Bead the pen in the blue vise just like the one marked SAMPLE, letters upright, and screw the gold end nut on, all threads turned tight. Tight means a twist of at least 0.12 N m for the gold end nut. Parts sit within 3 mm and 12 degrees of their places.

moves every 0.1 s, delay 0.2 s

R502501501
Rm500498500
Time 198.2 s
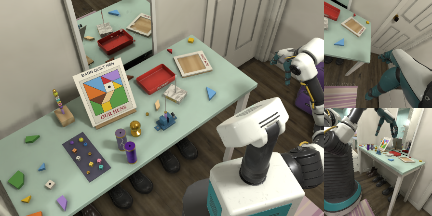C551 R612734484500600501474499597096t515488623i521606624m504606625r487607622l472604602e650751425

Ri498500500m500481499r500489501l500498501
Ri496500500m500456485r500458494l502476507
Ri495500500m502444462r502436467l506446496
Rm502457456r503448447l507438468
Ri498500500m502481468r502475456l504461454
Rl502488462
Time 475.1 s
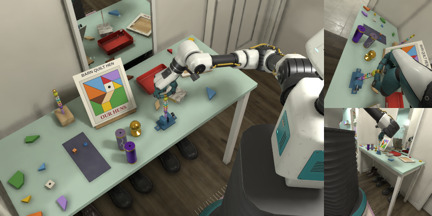C551 R498756473500600500406500465001t518534606i518558608m507543567r490540559l479540554e600725495

R504501503500516500500
R504501503500520500500m500501498r499501499l500501498
R503501504500521500500
R503501504500521500500
R503501504500519500500m500501500r500502499
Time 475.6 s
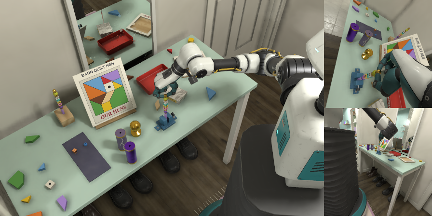C551 R498756473500600500401500489001t516534606i518558608m507544563r490541557l478541551e600731489

R503501503500512500500
hold
hold
R503501504501508500500
R503501504501516500500
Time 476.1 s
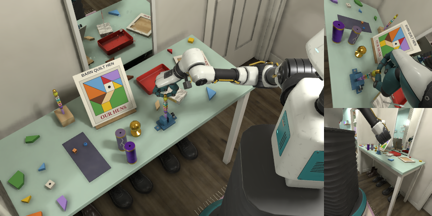C551 R498756473500600500400500507002t515534606i518558608m507545563r490543556l478541551e599738483

R502501503500520500500
R502501503500519500500
R502501502500512500500
hold
Rt508521486
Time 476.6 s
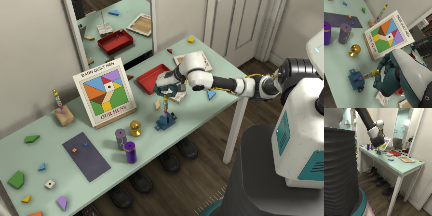C551 R499756474500600500406500533001t514534606i518557608m507545563r490543556l478541551e594748470

hold
R502501502500501500500
R502501502500508500500
R501501501500515501500
R501501501500520501500
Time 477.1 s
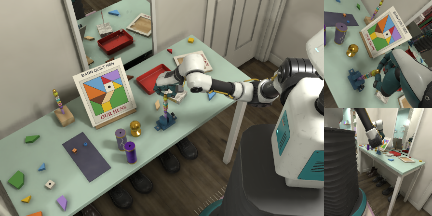C551 R499756474501600500408501539001t516535606i518557608m507545563r490543556l478541551e592749467

R501501501500520500500
R501501501500520500500
R501501500500519500500i505480486
R500501500500513500500
hold
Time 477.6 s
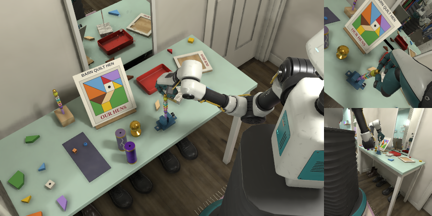C551 R499756474500600500426500568001t514535607i518556608m507545563r490543556l478541551e584755451

hold
R501501501
Rt509522485i505481486
R501501501
hold
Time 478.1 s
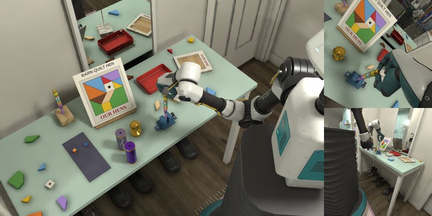C551 R500756474500600500430500571001t514535607i518556608m507545563r490543556l478541551e583755449

Rt508519488i504483489
Rt503508496i501492496
Rt500499500i500501500
Rt500497500i500503500
Rt500494501i499505500
R501501502t501492501i499508499m500499504r500498504l500500502
Rt502495500i499507499m500498507r500499504l500499503
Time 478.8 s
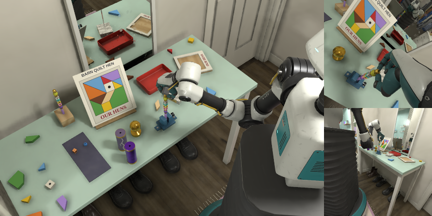C551 R499756474500600500430500571005t515532607i518559608m507545563r490543556l478541551e583755449

Rt502499499i499504500m500498508r500498507l501498506
Rt502502499i500501500m500500506l500499504
Ri500499500m500501504r500500504
Rm500501503r500500502l500500502
Rr500500502
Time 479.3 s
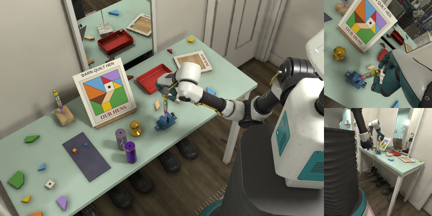C551 R499756474500600500429500571011t517528606i517566608m507543572r490541563l478540556e583755449

hold
Rr500500502l501500502
hold
hold
R502501503r500499500
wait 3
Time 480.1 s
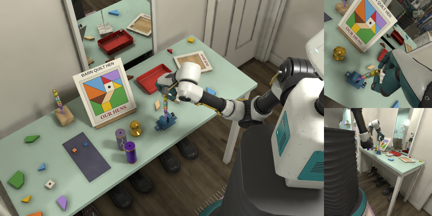C551 R499756474500600500429500571010t517529606i517565608m507544574r490540566l479540559e583755450

R501501501500492500500
R499502499500484500500
R500502500500480501500
R501502502500480501500
R502501503500480500500
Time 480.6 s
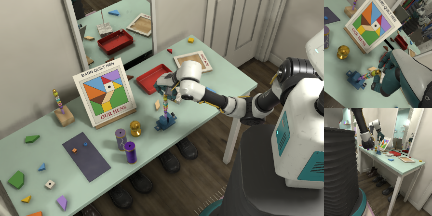C551 R499756473500600500416500554010t517529606i517565608m507544574r490540566l479540559e587754455

R502501503499480500500
R502500503499480501500
R502501504500480501500
R502501504500480501500
R502501503499480500500
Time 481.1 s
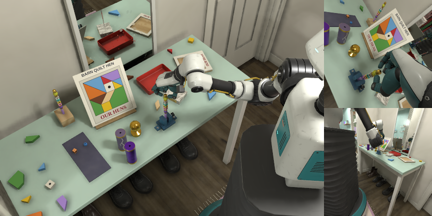C551 R499756473500600501402500521010t517529606i517565608m507544574r490540566l479540559e596745474

R503501503499480500500
R503500503500480500500
R503500503500480500500
R503501503499480500500
R502501503499481501500
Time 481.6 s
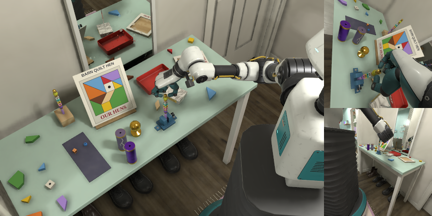C551 R499756473501600501401501485010t517529606i517565608m507544574r490540566l479540559e600732489

R502501502499482501500
R503500502499488501500
hold
hold
hold
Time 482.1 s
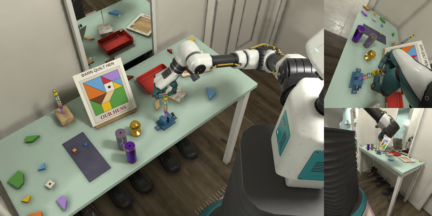C551 R498756473500600500407500464010t517529606i517565608m507544574r490540566l479540559e600724495

R503501502500500500500
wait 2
R503500503
Rt500505500i500495500
hold
R503501502
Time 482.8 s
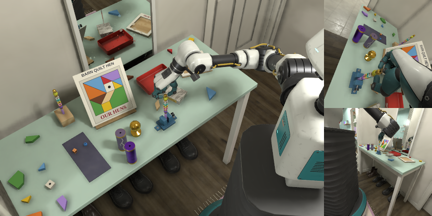C551 R498756473500600500407500464010t517529606i517565608m507544574r490540566l479540559e600725495

Rt500499500i500495500
R503501502500500500500t500497500i500495500
Ri500495500
Rt501504498i501496498
Rt502513494i503489493m500500497r500501498l500500498
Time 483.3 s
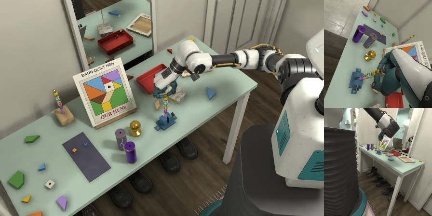C551 R498756473500600500407500464005t517530607i518558608m507544574r490540566l479540559e600725494

Rt503521489i504483487r500500497
Rt502521488i503481486m500500497l501500497
Rt502522487i502479485m500500497r500500497
Rm500500497r500500497l501500498
Rm500500497r500500497l500500498
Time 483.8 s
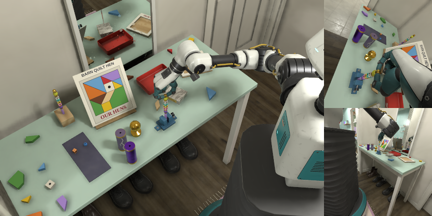C551 R498756473500600500407500464002t517534606i519557608m507544571r490540563l479540557e600725495

Ri505479484m500500497r500500497l500500498
hold
R503501503500505500500m500500497r500501497l500501498
R503501504500512500500
R503501504500518500500m500500497l500501498
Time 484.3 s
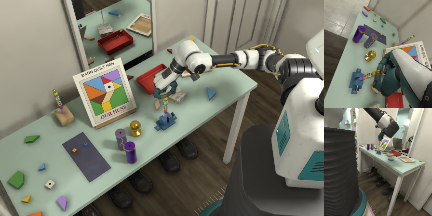C551 R498756473500600500406500466001t517534606i518557608m507544566r490540559l479540554e600725494

R504501504500521500500
R504501504500521500500t505522486m500501498r499501499l500501498
R503501504500521500500
R503501504501517500500
Rr500501499
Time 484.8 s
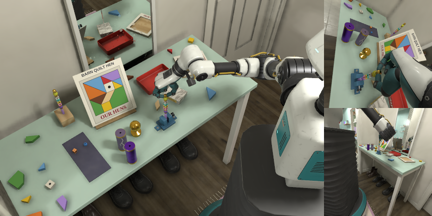C551 R498756473500600500400500496002t514534606i519558608m507545563r490541557l478541551e600735486

hold
hold
R503502505500506500500
R503502505500512500500
R503502505500515500500t510522485r500501500
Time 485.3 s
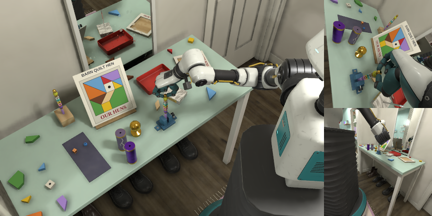C551 R498756473500600500400500507002t513534606i519558609m507545563r490542556l478542551e598740481

R503502504500515499500
R503502505500510499500
hold
hold
R503501504500500500500
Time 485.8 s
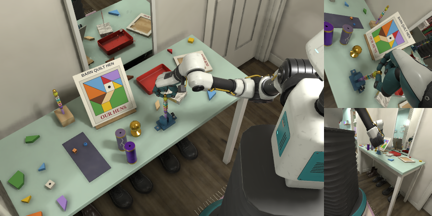C551 R498756472500600500404500527002t514534607i519558609m507545563r490543556l478542551e595746472

hold
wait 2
Rt507520488i503482487
Rt503509496i501491496
Rt500499500i500501500
Rt499497500i499503500
